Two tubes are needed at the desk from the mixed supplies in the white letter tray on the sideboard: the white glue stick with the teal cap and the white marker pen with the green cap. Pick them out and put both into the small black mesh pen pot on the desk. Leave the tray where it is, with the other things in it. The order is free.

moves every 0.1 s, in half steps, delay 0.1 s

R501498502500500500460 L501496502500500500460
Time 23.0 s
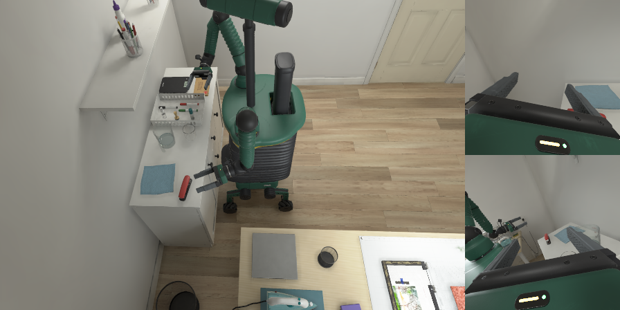C555 R421805582474512404406520528110e466725637 L428819429405511470477541588110e495734454

R501494513502504496460 L493498508503502498460
R499490531507508492460 L481500520508508493460
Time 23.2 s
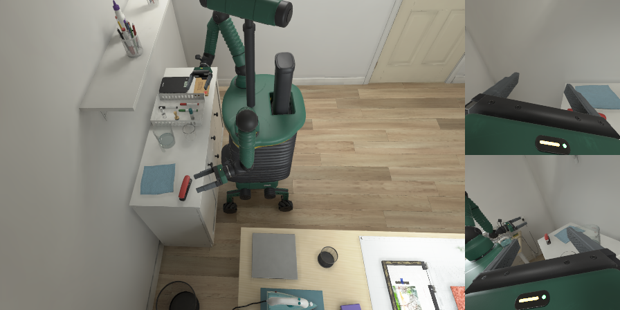C555 R421805583473512404406520529110e466725637 L428819429405511470477541588099e495734455

R495484551513512486500 L466502533514514488460
R492478570516518479500 L457506546520518482472
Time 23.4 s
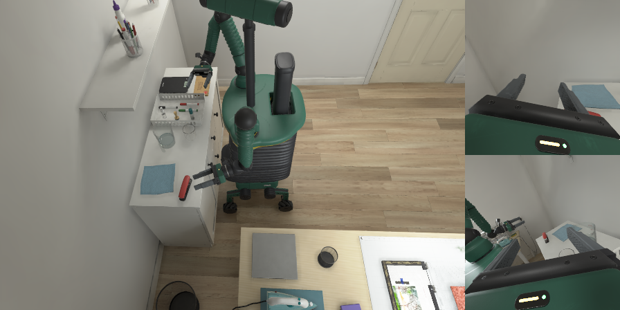C555 R421804586471516406408523533110e469723635 L425819431405515474481539590070e494732456

R490476579519520477500 L450506557523520480500
R491478581521520476460 L447506561522522478500
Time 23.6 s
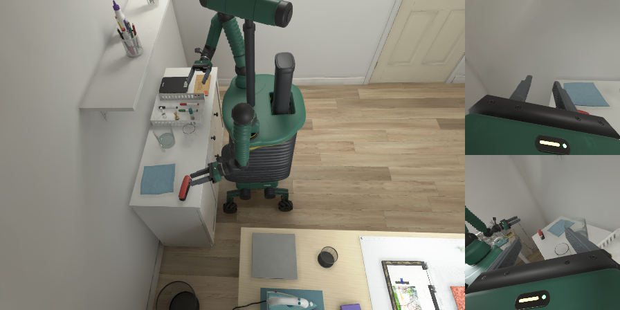C555 R420802594466525409413528541095e474720631 L420820436404523482490533594050e491729460

R490480579521520476460 L449506564522522478500
R489482578521522476469 L448506567520524479500
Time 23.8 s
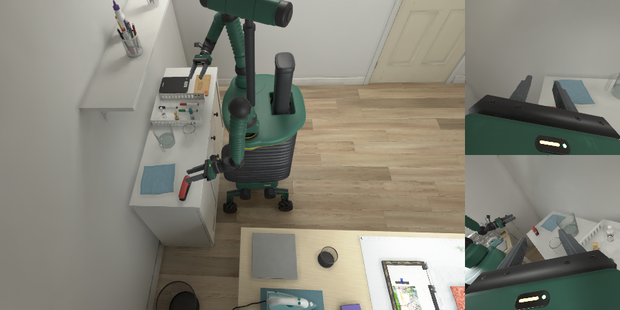C555 R419800602462535414419532549066e479717626 L414821442405531492500525597050e488725466

R488486576521522476500 L451506572520524479500
R489490573522522478500 L453506578519526480500
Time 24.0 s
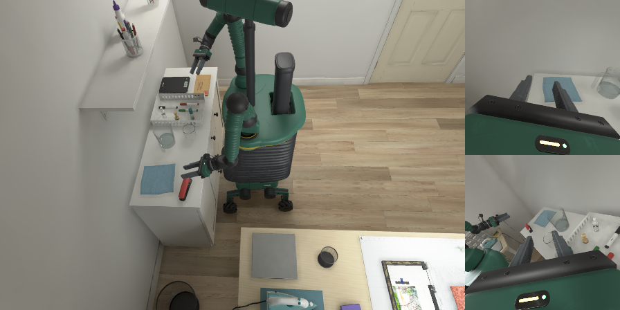C555 R418799608460542419424534555045e482715622 L410822448407536500507519598050e486723470

R487496570522520478500 L455508586516526479500
R486500568524522477500 L457510594514528480500
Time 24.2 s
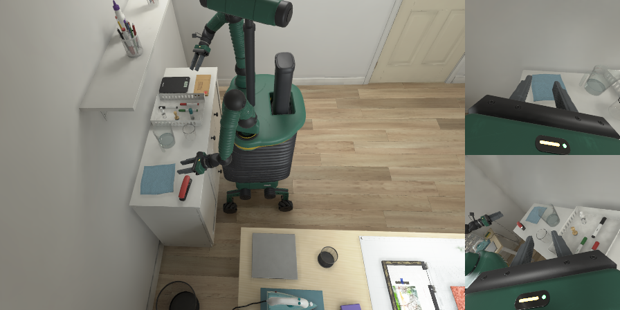C555 R417798616457552426432536564043e485714619 L405823456410543511517512598050e484722473

R486506564525522479500 L462510603512528481500
R485512557526522481500 L471510605510526481500
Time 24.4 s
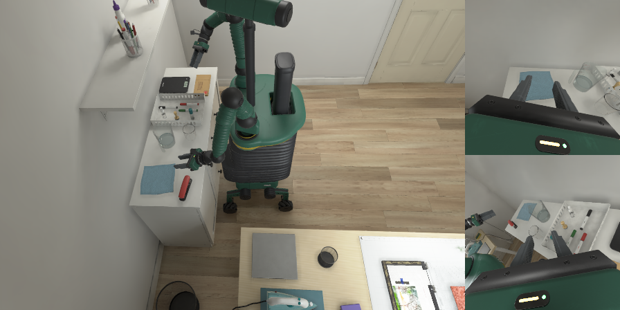C555 R415798623457561434440536572043e486714618 L400824465415548522527505596050e481721476

R484518553526522481500 L478510605506524483500
R482524549526522481500 L483510607503522485500
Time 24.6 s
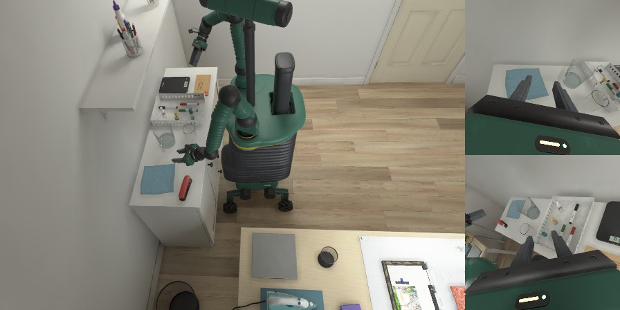C555 R413800631457572445451532581043e487714616 L396826479423554533538498592050e478720478

R481532543527522482500 L489512608501520486500
R478540538528524484500 L493512608498518485500
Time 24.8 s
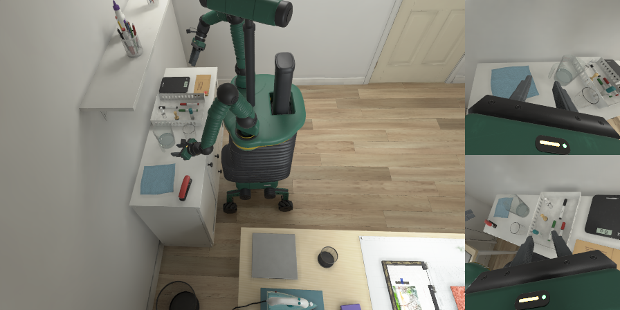C555 R411803635459579455459528587043e487713615 L394827490428558539545495589050e476720481

R476550530526526485500 L497512606495516487500
R477556525526526485500 L501512606493516488500
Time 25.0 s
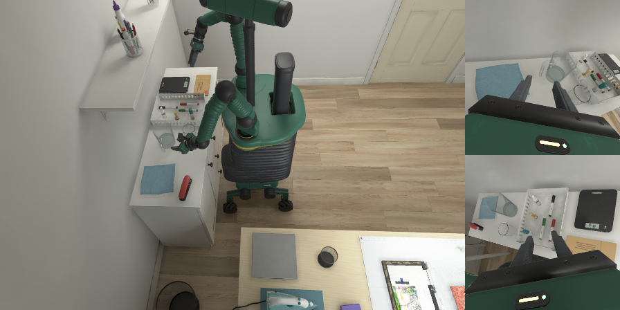C555 R409806638460584464466523591043e486713615 L393829498433561543549494587050e474719484

R477562520527524487500 L505514605493514488500
R476566514527524487500 L507514604493512488500
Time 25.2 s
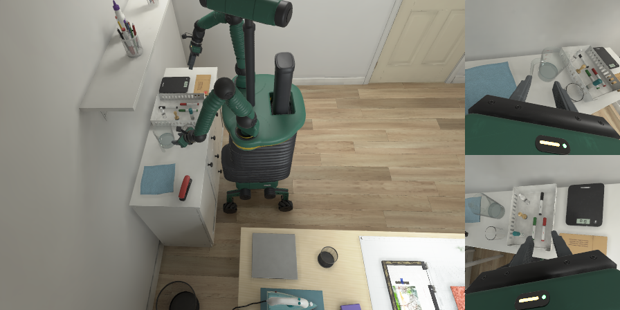C555 R405814642462590478478515596043e485714615 L393831512439566545555493583050e473718488

R477558509525522490500 L510514605490512487500e490498527
R481546504519518493500 L512512604489512488500
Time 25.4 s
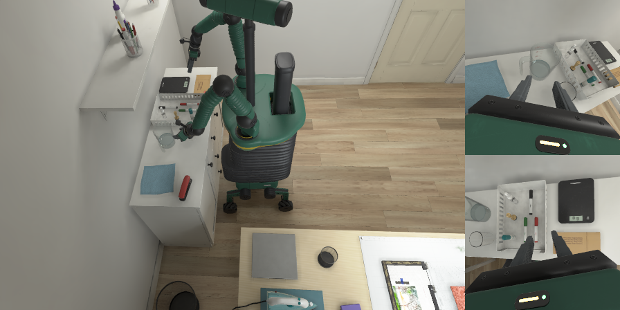C555 R402821643465593489487507599043e482714616 L393833523444570545558493581050e472718491

R492528502511512496500 L512512601489510488500
R498510501 L515512602489508488500
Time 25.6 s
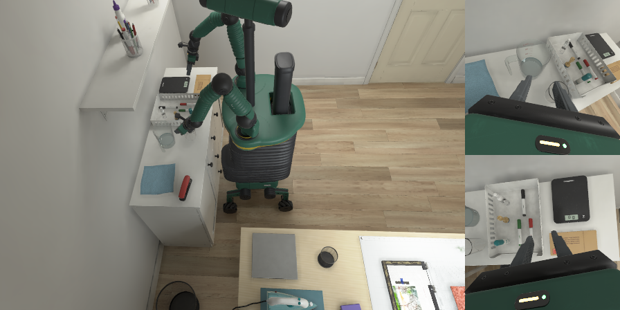C555 R401825644466594495491502600043e480715616 L394834531448573545560494580050e471718494

L518514603487508489500
L518514603487508489500
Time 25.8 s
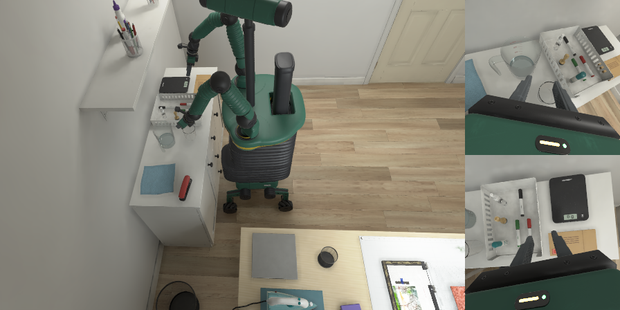C555 R400826644467594498494500600043e479715617 L395836542453577543562494578050e469718498

L519514600487506489500
L519514600487506489500
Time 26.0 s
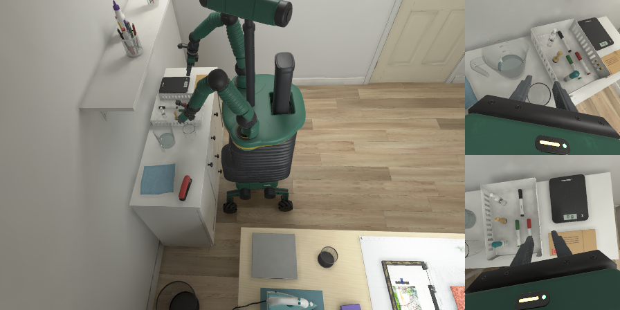C555 R400826644467594498494500600043e479715617 L397838555458582540565496576050e466719502

L521514601487506489500
L520512599485504490500e468518560
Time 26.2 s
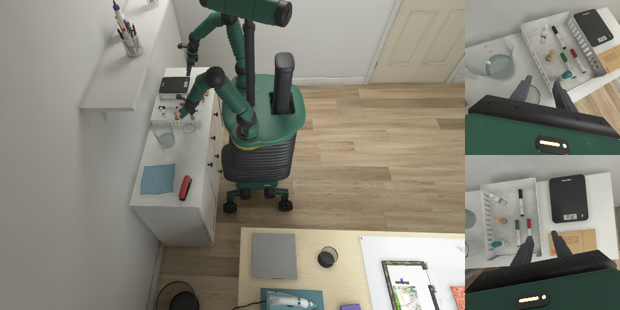C555 R400826644467594498494500600043e479715617 L399840566463585536566497575050e462720508

L519512597485504490500e465524559
L521512596487504489500e460530555
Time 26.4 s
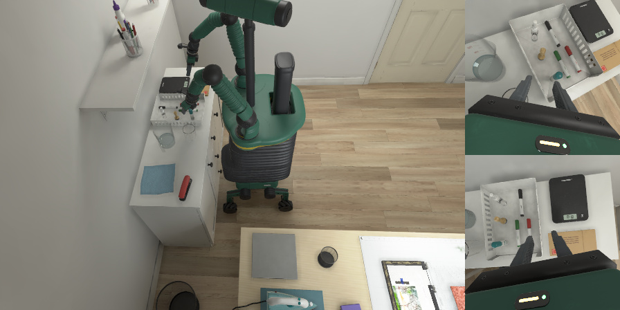C555 R400826644467594498494500600043e479715617 L401841574465588533567498574050e459722514

L519510581490502490500
L514506561491502492500
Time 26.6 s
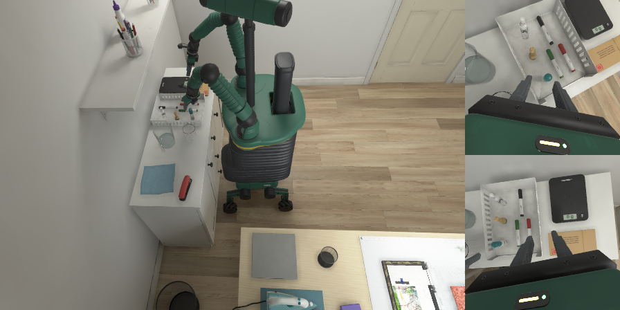C555 R400826644467594498494500600043e479715617 L403843587471591528568499573050e455725520

L509502536
hold
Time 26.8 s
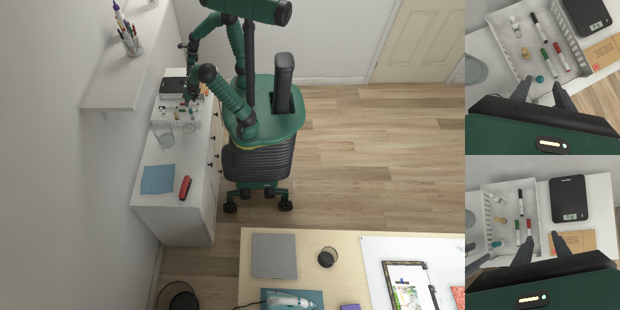C555 R400827644467594498494500600043e479715617 L404844592474593525568500573050e452727523

L503496501
hold
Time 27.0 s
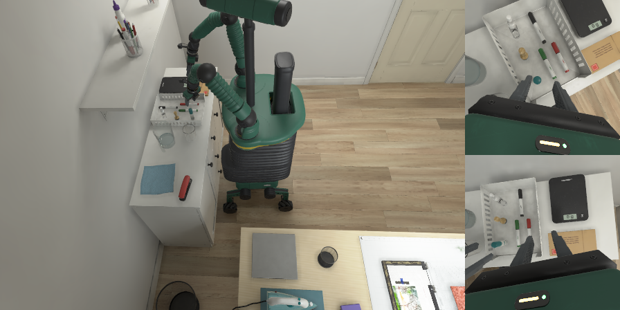C555 R400827644467594498494500600043e479715617 L404844593474593525568500573050e451728525

hold
L501498497500500500500
hold
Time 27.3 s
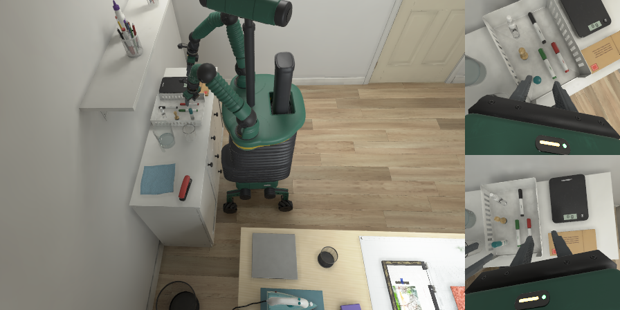C555 R400826644467594498494500600043e479715617 L404844593473593525568500573050e451728525

R503496498
R504494495
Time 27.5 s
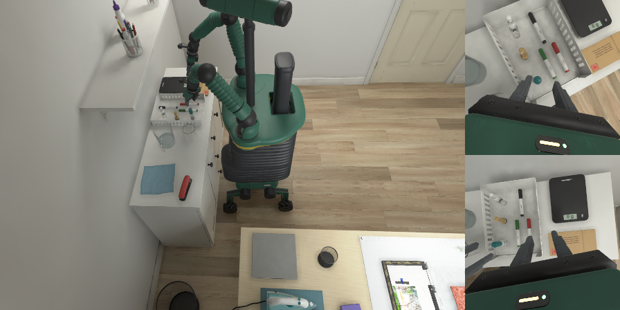C555 R400826644467594498494500600043e479715617 L404844593474593525568500573050e451728525

hold
hold
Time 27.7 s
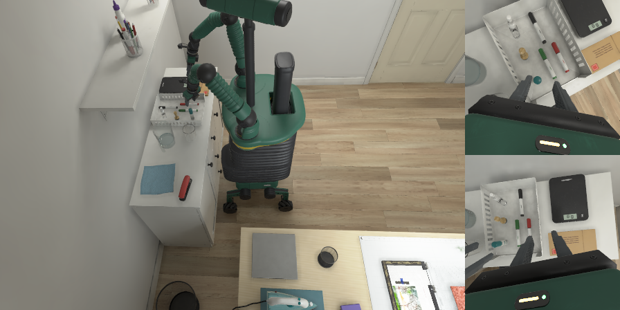C555 R400826644467594498494500600043e479715616 L404844593474593525568500573050e451728525

hold
L499512494
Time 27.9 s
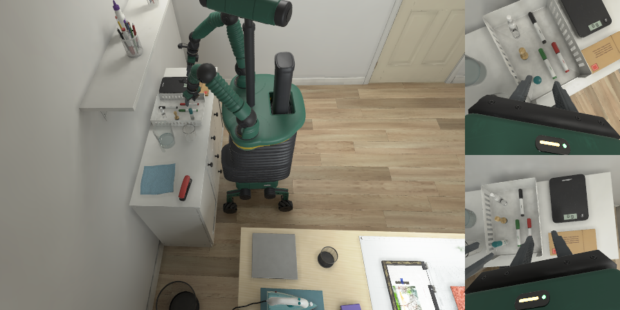C555 R400826644467594498494500600043e479715616 L404844593473593525568500573050e451728525

L497530490500498500500
L496550489
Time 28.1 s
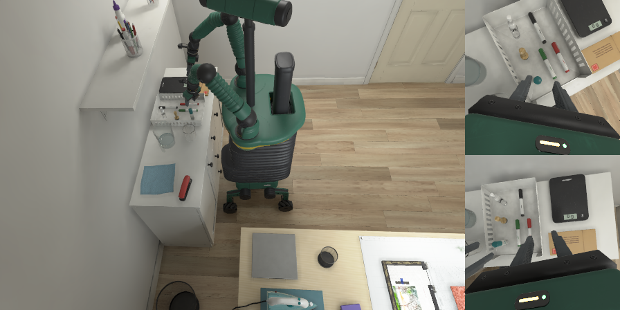C555 R400826644467594498494500600043e479715616 L404844593473593525568500573050e450729525

L494560490500498500500
L496558493500498500500
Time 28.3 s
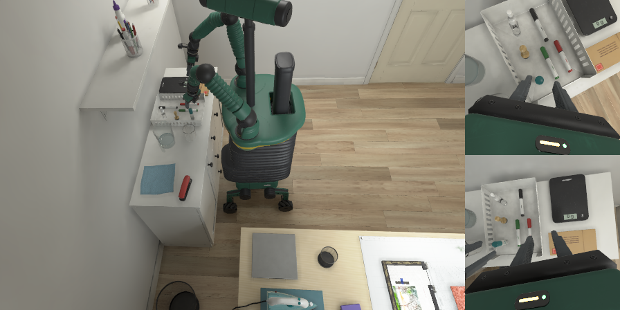C555 R400826644467594498494500600043e479715616 L403850592474593525568500574050e449731527

L498546497
L501534497
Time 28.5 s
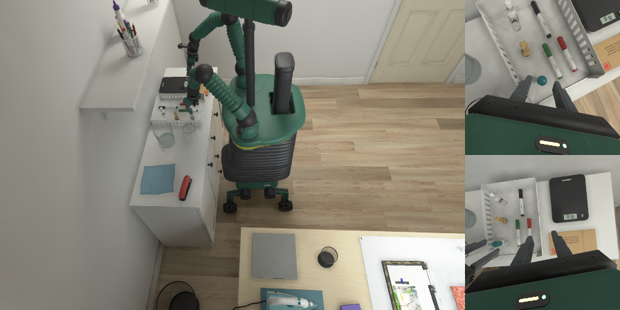C555 R400826644467594498494500600043e479715616 L403857591474593524567500574050e447734531

R503496498 L501524497
L502512499
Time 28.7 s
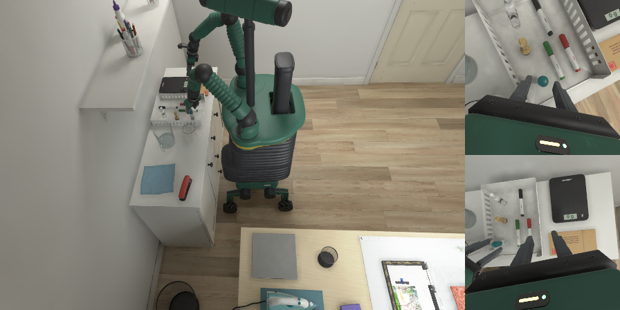C555 R400826644467594498494500600043e479715616 L402861591474593524567500574050e446736534

L502502499
hold
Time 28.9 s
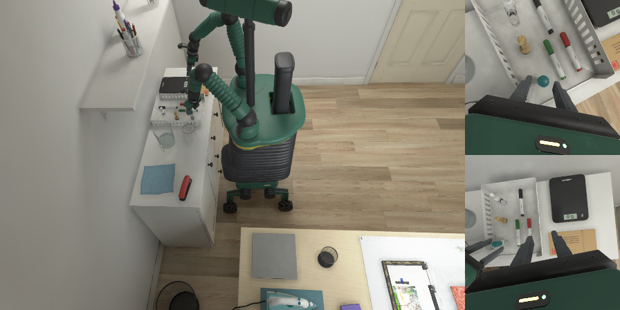C555 R401826644467594498494500600043e479715616 L402863591474593524567500574050e446736535

hold
hold
hold
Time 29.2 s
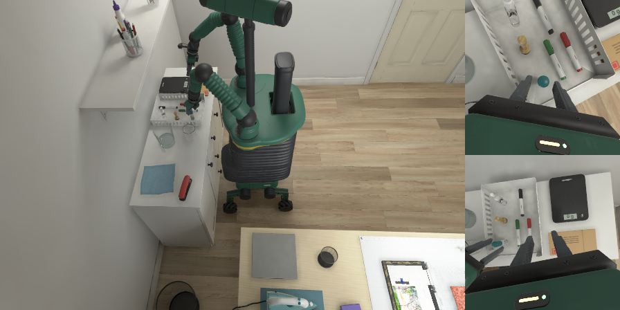C555 R401826644467594498494500600043e479715616 L402863591473593524567500574050e446736535

L503494498
hold
hold
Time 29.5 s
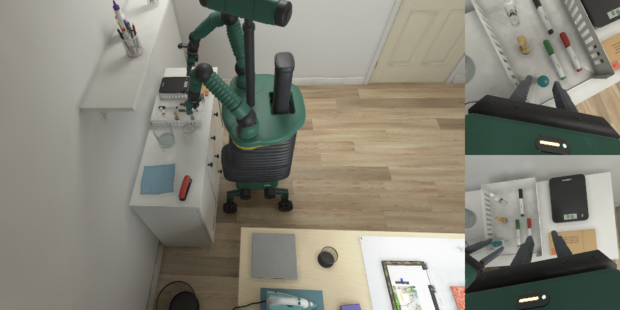C555 R400826644467594498494500600043e479715616 L403863591473593524567500574050e446736535

hold
L502498499500500500460
L502498499500500500460
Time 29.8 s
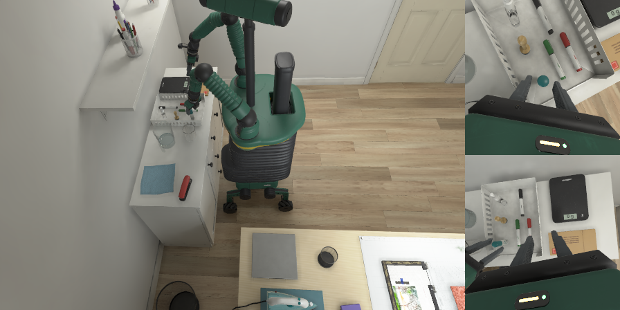C555 R401826644467594498494500600043e479715616 L403863591473593524567500574050e446736535

L501496497500500500460
L501496497500500500470
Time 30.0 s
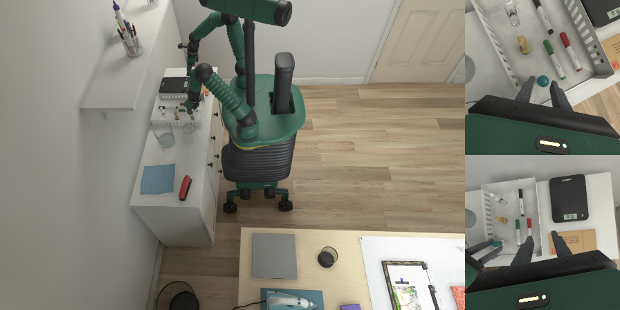C555 R401826644467594498494500600043e479715616 L403863591473593524567500574037e446736535

hold
hold
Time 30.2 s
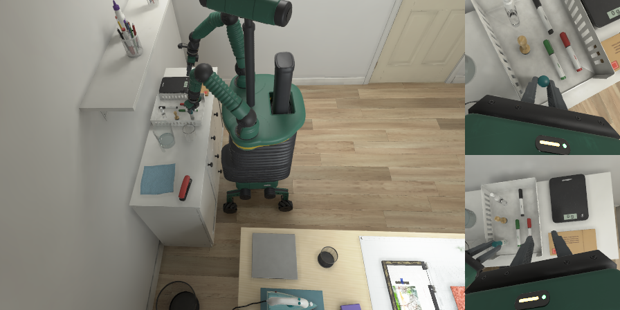C555 R401826644467594498494500600043e479715616 L402863591474593524567500574024e446736535

L502484496
L503464494
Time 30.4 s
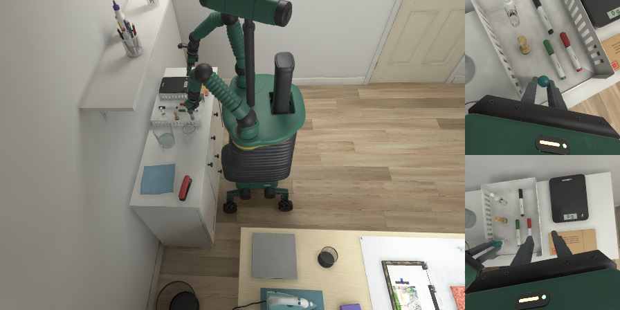C555 R401826644467594498494500600043e479715616 L402863591474593524567500574024e446736535

L501438490
L500414488
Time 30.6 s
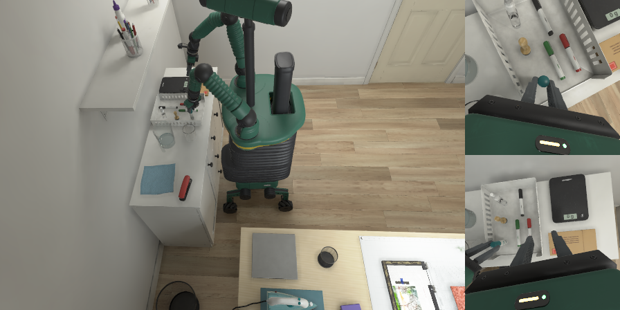C555 R400826644467594498494500600043e479715616 L402861591473593524567500574024e446735533

L500402479
L498402464500498500500
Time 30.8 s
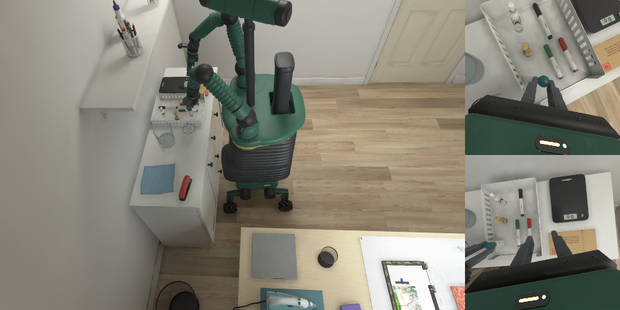C555 R400826644467594498494500600043e479715616 L402851590473593524567500574024e448731527

R500496493497498502500 L493412448500496500500
R497496483489494504500 L491426429499494498500
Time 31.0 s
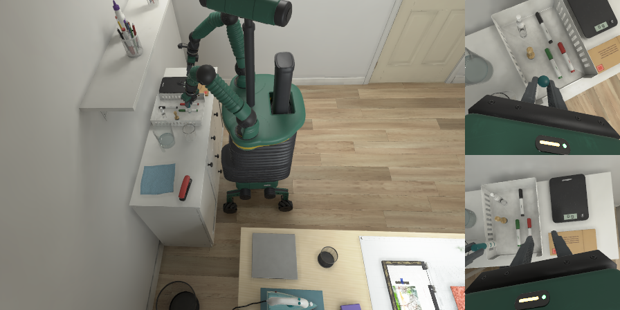C555 R400826644467594497494500600043e479715616 L402844588473593524567500574024e452727519

R493498467481488507500 L488442415501492497500
R490504450473484509500 L487454406501492497500e532482428
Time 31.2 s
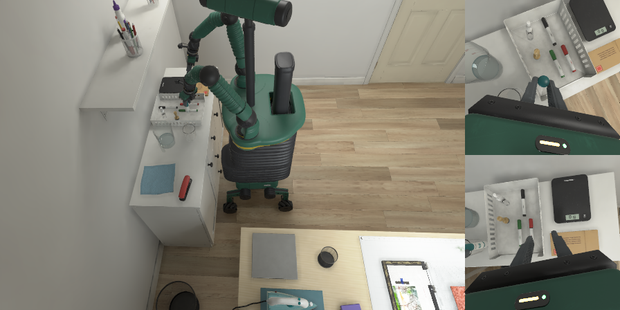C555 R400826642466594494492504600043e479715617 L401834580472593523565501576024e456723513

R493518432474488511500 L485460402500492500500e526490420
R500538419483496510500 L484462401500492500500e524498417
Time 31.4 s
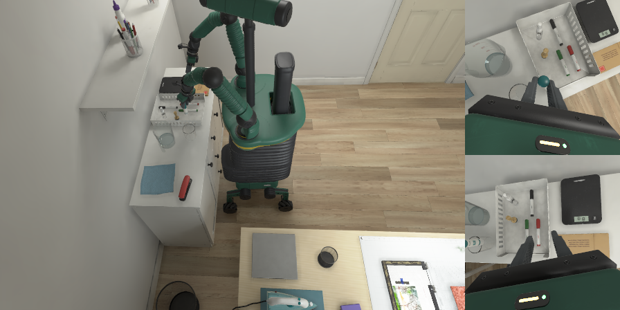C555 R399826639465593486488510599043e477715619 L400830573472593523563500577024e460721506

R510558413495508507500 L485464398499492498500e523504415
R518570420508516502500 L485462398499492498500e525508416
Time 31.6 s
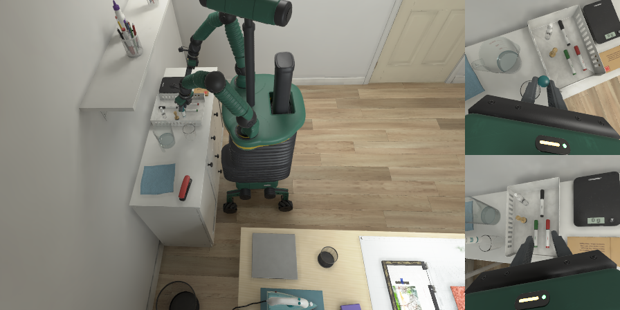C555 R398831630462589476484519597043e476716620 L398825561471593522560500580024e463720498

R524568433516520500500 L487464406500492500500e523512420
R523558448518518499500 L490470423500492500500e521512437
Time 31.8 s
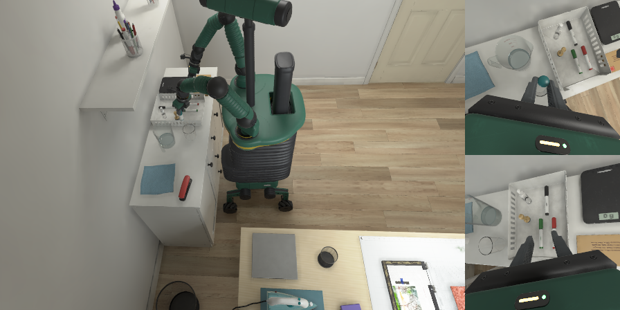C555 R400838622459589480489517598043e474716620 L396821551471593521558500581024e466721489

R523552459517516497500 L491476436500494500500
R522548466515516498500 L493478444500496500500
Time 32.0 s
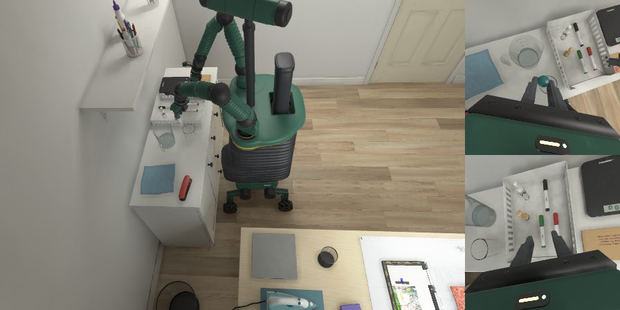C555 R402845616459590488495511599043e472717620 L395818542470593520556500583024e469722482

R517540469514514501500 L493480451500496500500
R510528473510512501500 L496484461499496498500
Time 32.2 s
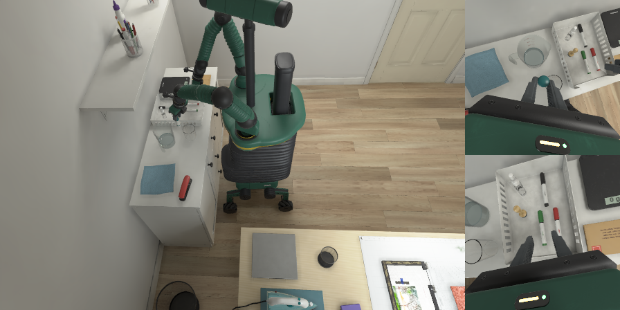C555 R404850612460592496501505600043e468720627 L394816536470593520555500584024e471723478

L499490478
R501502495503502501500 L499494491500498500500
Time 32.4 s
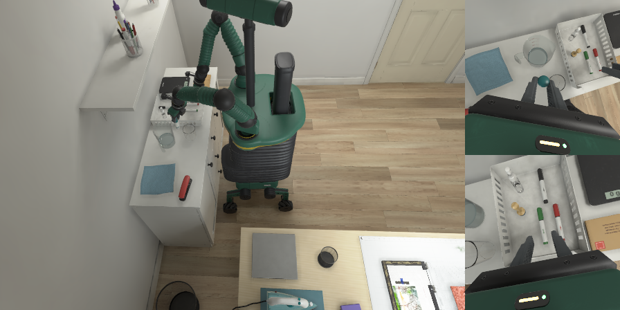C555 R405853610459591500504502600043e464723631 L393815533470593520554500584024e473723475

hold
hold
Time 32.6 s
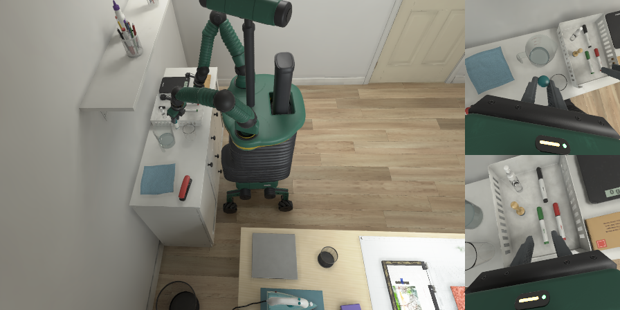C555 R405854609459591503507500600043e463724631 L393815531470593519553499585024e473723475

hold
L503498501
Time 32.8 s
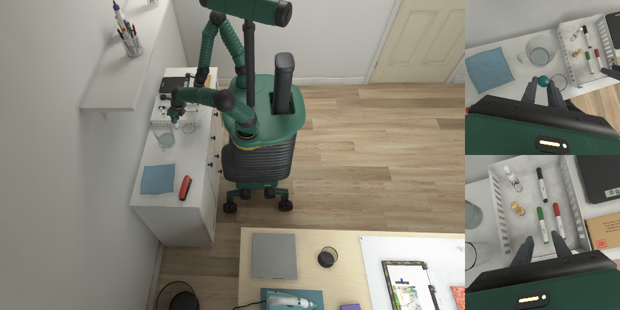C555 R405854609459591503507500600043e462724631 L393814531470593519553500585024e473723475

R503498501 L503498501
L504498502
L504498502
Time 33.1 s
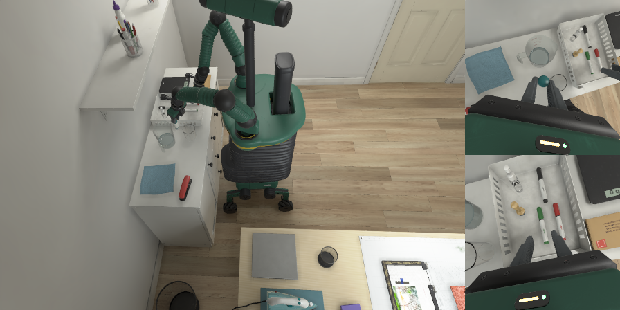C555 R405854609459591503506500600043e462724631 L393815531470593519553500585024e473723475

hold
hold
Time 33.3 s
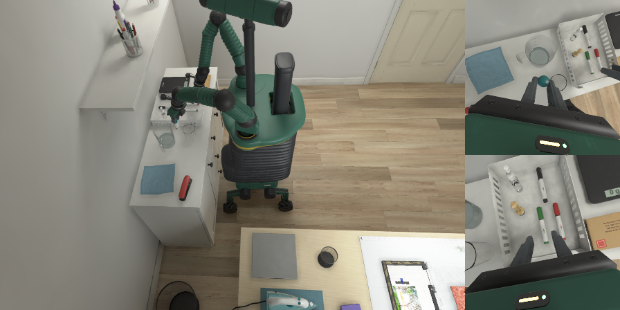C555 R405854609459591503506500600043e462724631 L393815531470593519553500585024e473723475

R503518501
R504544502
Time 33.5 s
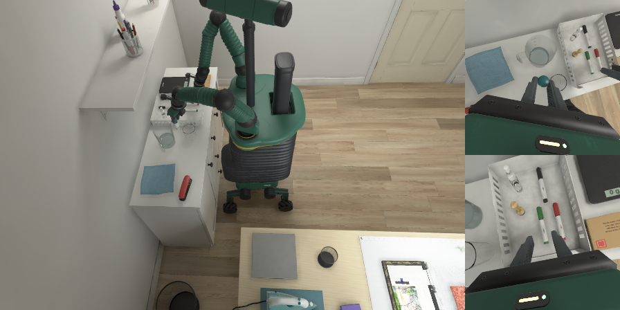C555 R405854609459591503506500600043e462724631 L393815531470593519553500585024e473723475

R501570502
R498584501
